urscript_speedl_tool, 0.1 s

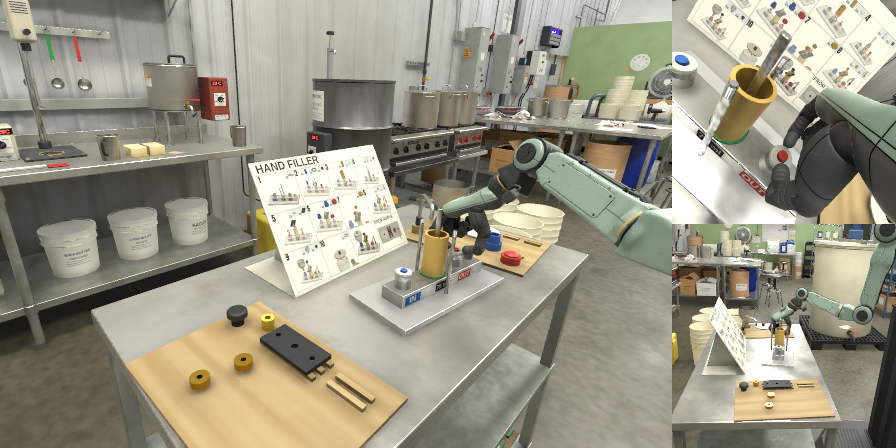R 286 362 792, -1 100 0, -76 0 64, 14, tips 22 32 129, 24 78 131, 8 54 78, -13 51 70. Base. Camera 437, 1 36 93, 100 -3 0

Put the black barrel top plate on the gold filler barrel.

speedl(in_tool([0.000, 0.000, -0.014, 0.00, 0.00, 0.00]), a=5)
rq_move(209)
set_thumb([-0.003, -0.024, 0.000])
set_index([-0.005, 0.030, -0.005])
set_middle([0.000, 0.000, 0.035])
set_ring([0.000, -0.005, 0.030])
set_base([0.000, 0.000, 0.00])
